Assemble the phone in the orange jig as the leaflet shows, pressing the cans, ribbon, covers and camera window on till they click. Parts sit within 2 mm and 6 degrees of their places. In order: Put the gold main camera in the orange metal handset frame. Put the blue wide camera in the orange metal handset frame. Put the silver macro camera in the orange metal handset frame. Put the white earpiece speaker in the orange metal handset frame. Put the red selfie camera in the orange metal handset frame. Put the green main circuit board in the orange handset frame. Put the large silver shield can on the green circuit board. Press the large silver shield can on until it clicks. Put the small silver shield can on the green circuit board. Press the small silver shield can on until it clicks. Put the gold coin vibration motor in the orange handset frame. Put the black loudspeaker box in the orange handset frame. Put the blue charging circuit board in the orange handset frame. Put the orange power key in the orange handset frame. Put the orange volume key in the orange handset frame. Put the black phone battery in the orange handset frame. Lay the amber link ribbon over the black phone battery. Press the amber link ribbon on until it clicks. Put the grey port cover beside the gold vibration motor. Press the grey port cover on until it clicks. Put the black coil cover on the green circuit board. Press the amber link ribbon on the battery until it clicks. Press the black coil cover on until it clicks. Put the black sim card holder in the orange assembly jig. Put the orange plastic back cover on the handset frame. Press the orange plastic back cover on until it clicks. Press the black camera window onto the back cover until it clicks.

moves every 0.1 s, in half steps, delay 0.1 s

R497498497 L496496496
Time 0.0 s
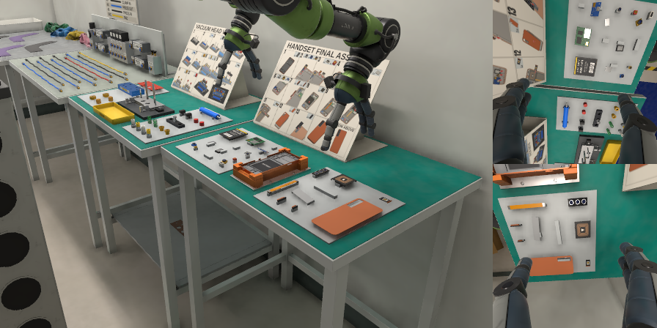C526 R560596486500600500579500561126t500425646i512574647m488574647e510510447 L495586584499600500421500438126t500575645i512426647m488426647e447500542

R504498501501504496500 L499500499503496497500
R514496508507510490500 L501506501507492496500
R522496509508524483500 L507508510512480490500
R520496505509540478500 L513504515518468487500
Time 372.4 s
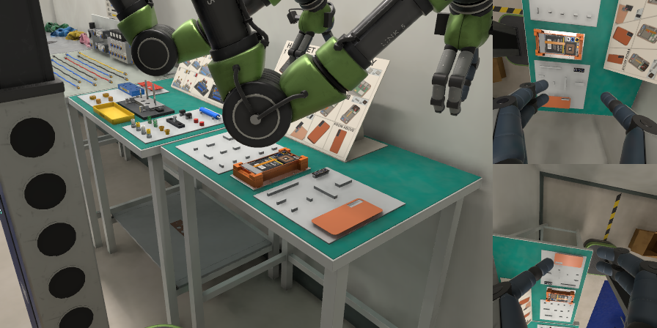C526 R584554414500600500438500421060t500461637i512538638m488538639e506552409 L542562507500600500580500560078t500548645i512453647m488453646e452547499

R484528518500482500500 L489504509501482499500
R472560534500466500500 L482512514501466499500
R460588550501452499500 L477516520500450500500
R452610559501442499500 L473522524500440500500
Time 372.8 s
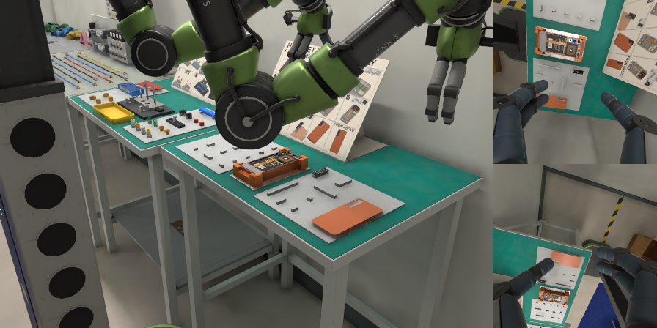C526 R581560418500600500448500414060t500461637i512538638m488538639e503553410 L540563509501600500572499570078t500548645i512453647m488453646e451548499

R448622567501436499500 L470524527500434500500
R447626568503432500500 L469526529500430500500
R447626571503432500500 L469526529500430500500
R446626570503432500500 L469526529500430500500
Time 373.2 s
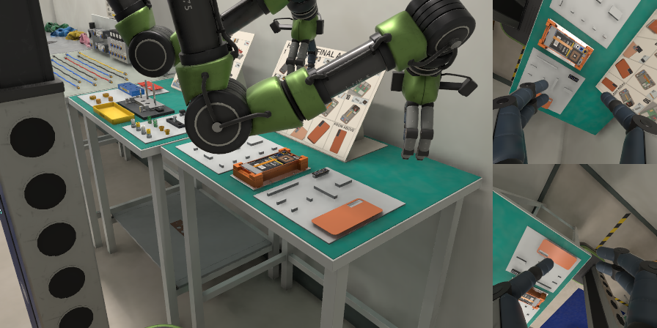C526 R574578428500600500478500402060t500461637i512538638m488538639e491556412 L537567513500600500545500589078t500548645i512453647m488453646e450548500

R446628570501432499500 L469526529500430500500
R446628570501432499500 L469526529503432497500
R447626568503432500500 L469526529502438491500
R448622567501434501500 L468526527505444483500
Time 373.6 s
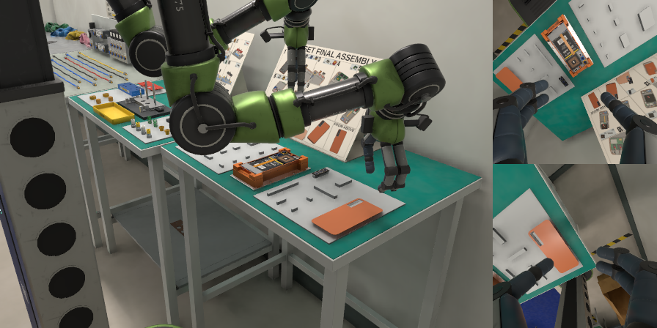C526 R565603441500600501523501403060t500461637i512538638m488538639e484557413 L531572518502600501501499600078t500548645i512453647m488453646e450548501

R451614564501438501500 L466526529506450476500
R459592552503450500500 L466526529506454473500
R469564537501464499500 L465526527503456470500
R481536521501478499500 L465526527500456470500
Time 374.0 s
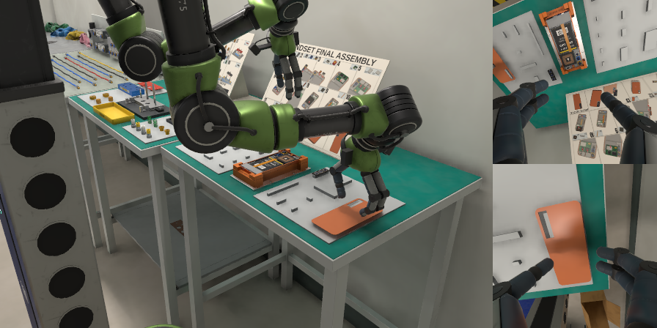C526 R557621451499600501554502416060t500461637i512538638m488538639e484557415 L526577523515599506471499596078t500548645i512453647m488453646e443551501

L465526527497454468500
L468526527492450466500
L468526527488448465500
L468528527482444466500
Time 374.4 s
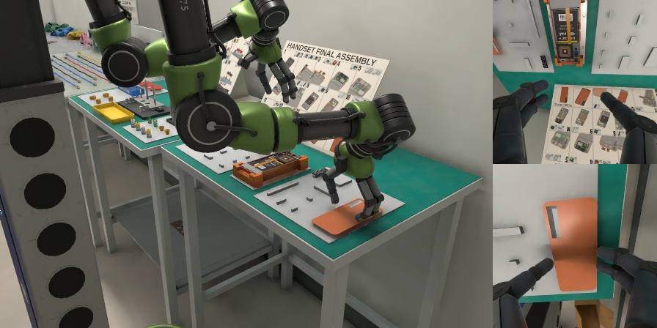C526 R556625453499600501560502420060t500461637i512538638m488538639e484557415 L522582528531595510447509584078t500548645i512453647m488453646e433555502

L466528529480440466500
L466528529475436465500
L466526529471432463500
L468526527467426465500
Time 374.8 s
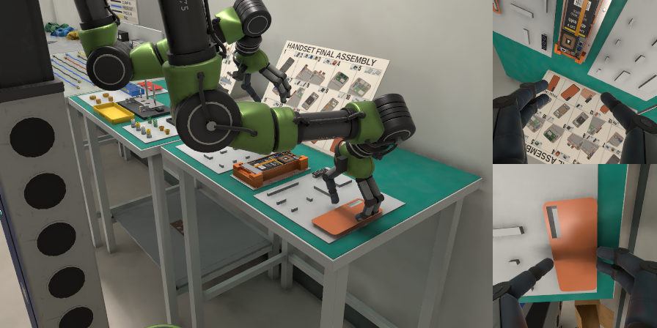C526 R556625453499600502560502420060t500461637i512538638m488538639e484557415 L517587533546588512425531559078t500548645i512453647m488453646e424557503

L468526527463422467500
L469526526460418470500
L469528529456414474500
L470528527454410480500
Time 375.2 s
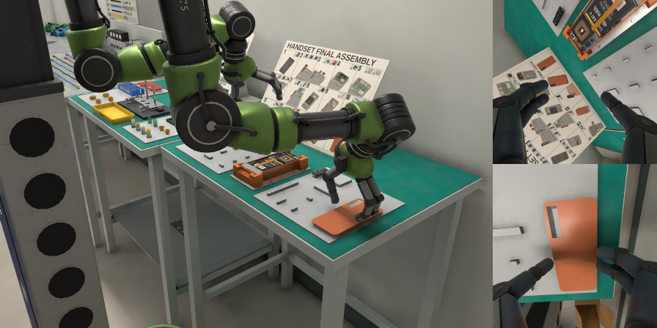C526 R556625453499600502560502420060t500461637i512538638m488538639e484557415 L512591537556581517417555512078t500548645i512453647m488453646e416557503

L470526527452410484500
L470524527453410490500
L470524527452412494500
L472526528453416498500
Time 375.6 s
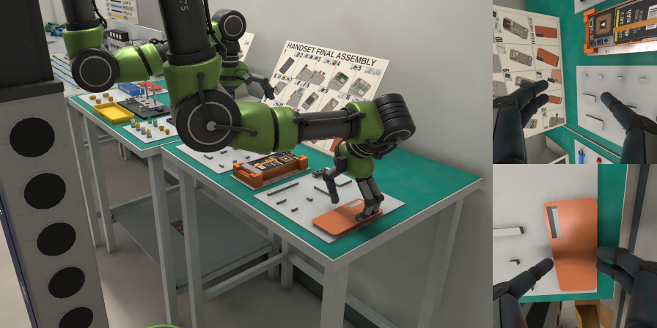C526 R556625453499600502560502420060t500461637i512538638m488538639e484557415 L508595542554581524428558462078t500548645i512453647m488453646e413558503

L472526528455418505500
L472524528457424510500
L473524530460428512500
L473524530463432515500
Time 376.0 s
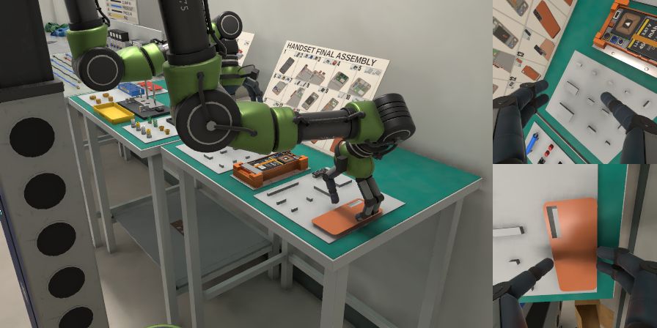C526 R556625453499600502560502420060t500461637i512538638m488538639e484557415 L503600547538589523461538416078t500548645i512453647m488453646e415557504

L473524530464436519500
L473524530466440520500
L473526530469444523500
L473526530472448523500
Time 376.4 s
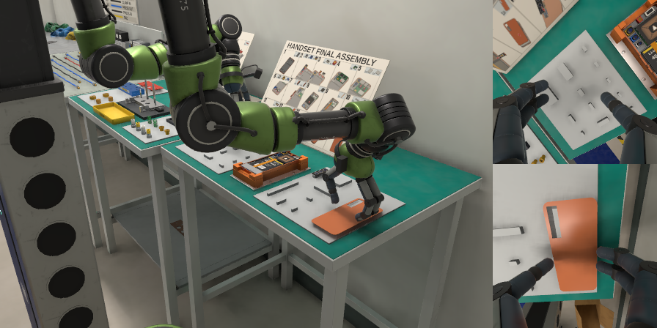C526 R556625453499600502560502420060t500461637i512538638m488538639e484557415 L498605552521597515493517402078t500548645i512453647m488453646e419557508

L473526530473450524500
L473524530477452523500
L475522528481456521500
L479518521488462513500
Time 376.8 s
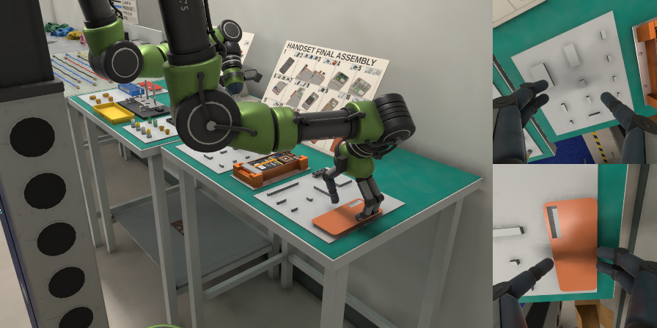C526 R556625453499600501560502420060t500461637i512538638m488538639e484557415 L494610557504600503521502402078t500548645i512453647m488453646e423556514

L484512512493470507500
L489506506
L493502502500492500500
L497500500
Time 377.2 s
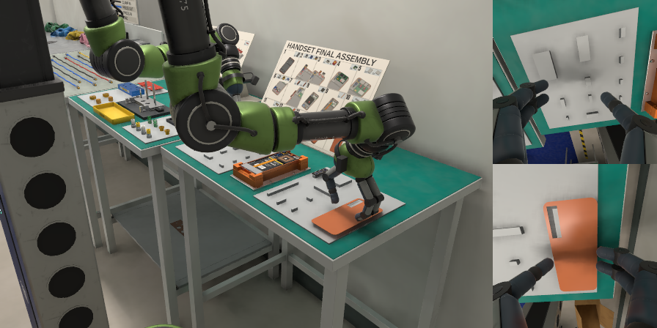C526 R556625453499600501560502420060t500461637i512538638m488538639e484557415 L491612559499600499536499407078t500548645i512453647m488453646e423555515

hold
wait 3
R501498499
hold
hold
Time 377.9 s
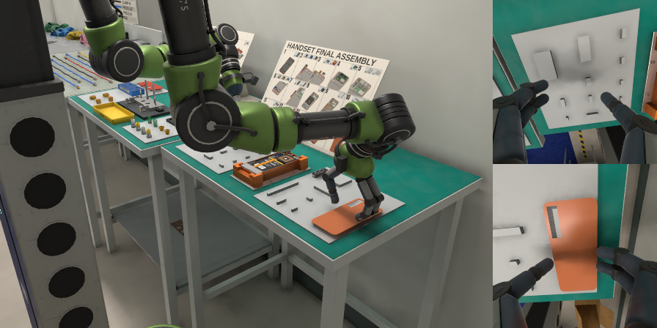C526 R556625453499600501560502420060t500461637i512538638m488538639e484557415 L491612559500600500537500407078t500548645i512453647m488453646e423556515

R499500499
R499500499
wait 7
R499504499
R497510500500500503500
R497514500
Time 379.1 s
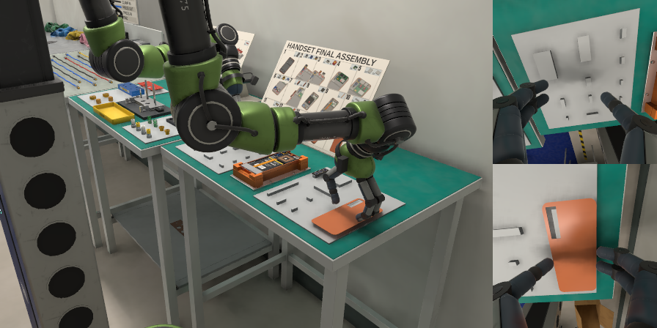C526 R556625453499600501560502420060t500461637i512538638m488538639e485557415 L491612559500600500537500407078t500548645i512453647m488453646e423556515

R497512500
R499506499
hold
hold
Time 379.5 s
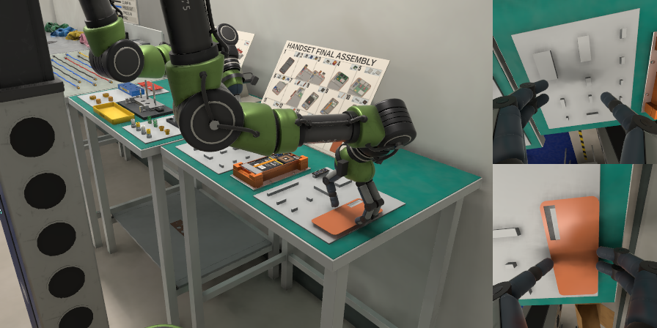C526 R556627453498600502560502420060t500461637i512538638m488538639e486557415 L491612559500600500537500407078t500548645i512453647m488453646e423556515

hold
R499504499
R499508499
R499508499
R499508499
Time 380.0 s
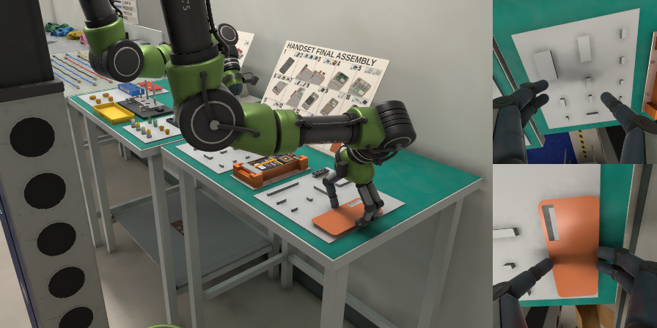C526 R556628453498600501560502420060t500461637i512538638m488537638e486557415 L491612559500600500537500407078t500548645i512453647m488453646e423556515

hold
Rm500501500
Rt500505493i500495493m500495493
hold
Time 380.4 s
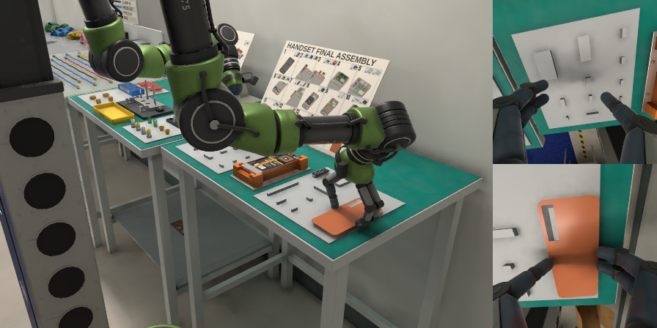C526 R556628453498600501560502420060t500461637i512538638m488537638e486557415 L491612559500600500537500407078t500548645i512453647m488453646e423555515

Rt500506494i500494494m500494494
Rt500503501i500498501m500499501
R497498500t500506501i500497501m500497501
Rt500507500i500495501m500495501
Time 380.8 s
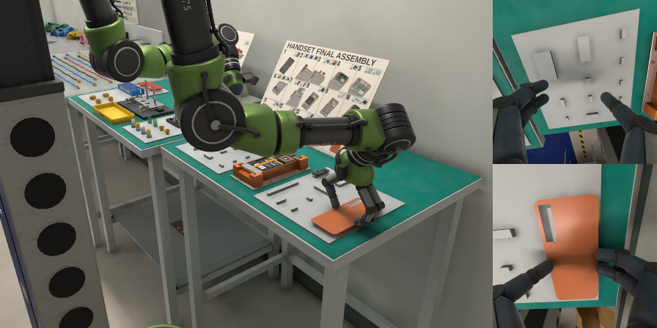C526 R556629453498600502560502420056t500463632i512535633m488535633e486557415 L491612559500600500537500407078t500548645i512453647m488453646e423556515

hold
Rt500507498
hold
hold
R491492510t500506499i500495499m500495499
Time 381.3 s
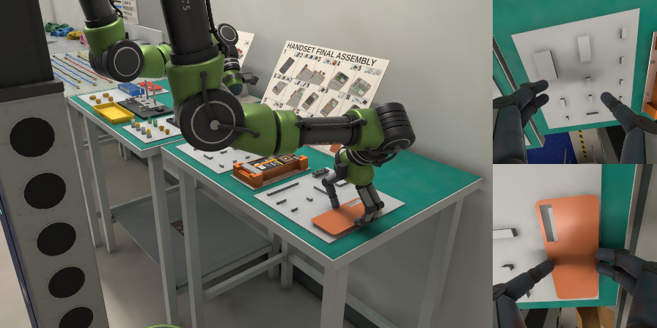C526 R556629453498600502560502420055t500463633i512536634m488536634e486557415 L491612559500600500537500407078t500548645i512453647m488453646e423556515

R480484525t500505499
R465466552i500496499m500496499
R449454575
R437454591t500504499
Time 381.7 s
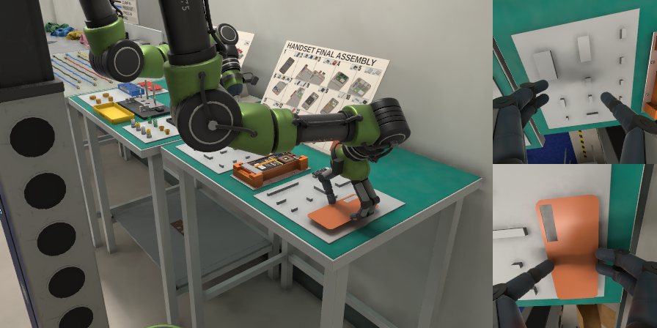C526 R554627457498600501560502420055t500463633i512536634m488536634e484557415 L491612559500600500537500407078t500548645i512453647m488453646e423556515

R431464602500500500500
R428480605
R428490605500500500500
R428496605
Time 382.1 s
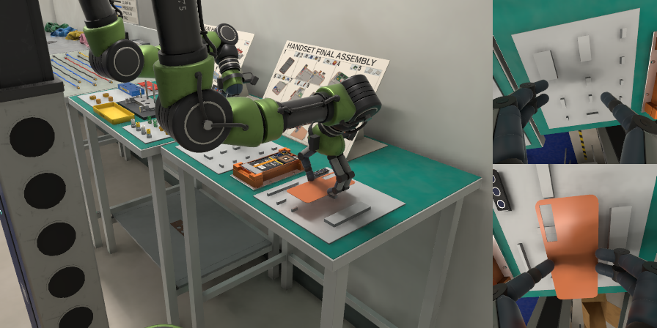C526 R543620473499600500560501420055t500463633i512536634m488536634e480557415 L491612559500600500537500407078t500548645i512453647m488453646e423556515

R429498606
R429500606
R429500606
R429502603
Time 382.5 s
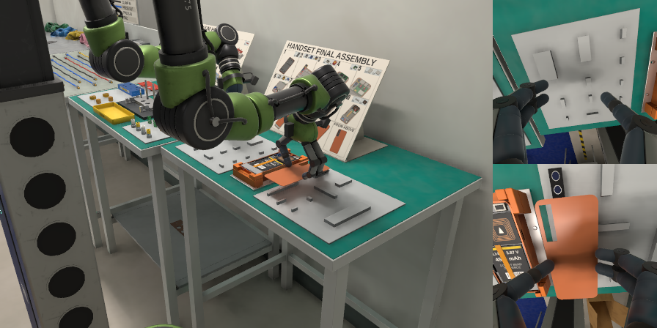C526 R533620489499600500560501420055t500463633i512535634m488535634e480557417 L491612559500600500537500407078t500548645i512453647m488453646e423556515

R433502596501500499500
R446504578
R462504555
R478502531501500501500
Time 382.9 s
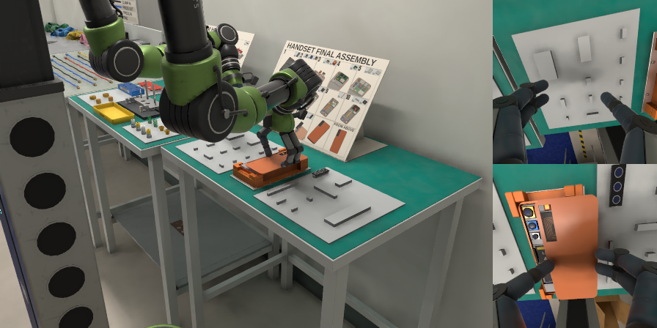C526 R520621507499600500560500420055t500463633i512535634m488535634e482557423 L491612559500600500537500407078t500548645i512453647m488453646e423556515

hold
hold
hold
hold
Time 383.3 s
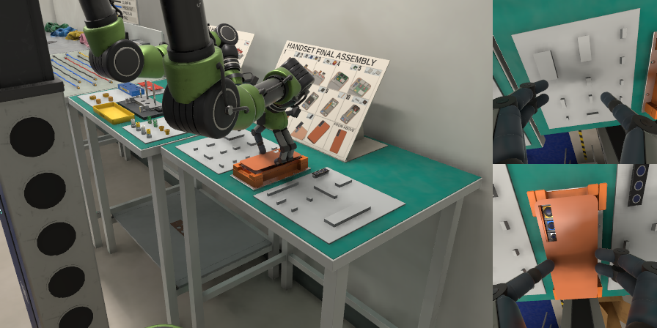C526 R518621511499600500560500420054t500463633i512535634m488535634e483557425 L491612559500600500537500407078t500548645i512453647m488453646e423556515

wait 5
R500504497501500499500
R501508496
R500510494
hold
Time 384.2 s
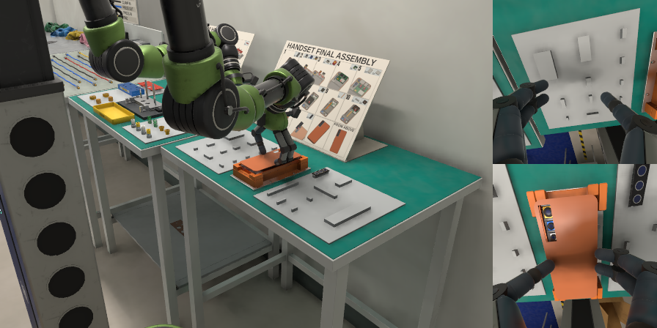C526 R518621511499600500560501420054t500464633i512535634m488535634e483557424 L491612559500600500537500407078t500548645i512453647m488453646e423556515

hold
R499500499
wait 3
R499500499
R499502499
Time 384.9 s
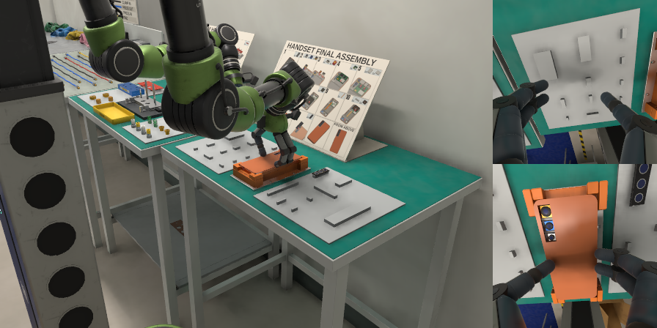C526 R518623511499600501560501420053t500464633i512535634m488534634e482557424 L491612559500600500537500407078t500548645i512453647m488453646e423556515

hold
Ri500498500m500498500
R501498499t500501501i500499501m500499501
R500496497t500498504i500502504m500502504
Rt500496505i500503504m500503504
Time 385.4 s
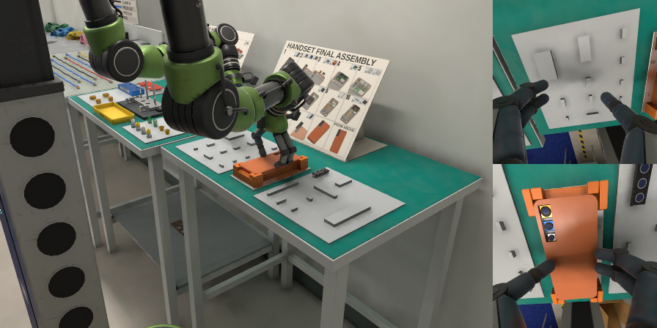C526 R518623511499600501560501420053t500464633i512534634m488534634e482557424 L491612559500600500537500407078t500548645i512453647m488453646e423556515

R499498499t500496505i500504505m500504505
Rt500496503i500503503m500503503
R499502499
R499504499499500499500t500495502
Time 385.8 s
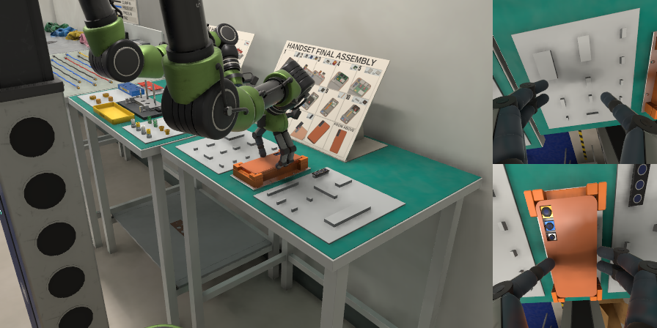C526 R518622511499600501560501420059t500463638i512539640m488539640e482557424 L491612559500600500537500407078t500548645i512453647m488453646e423556515

Ri500499500m500499500
hold
Rt500496501
Rt500496501
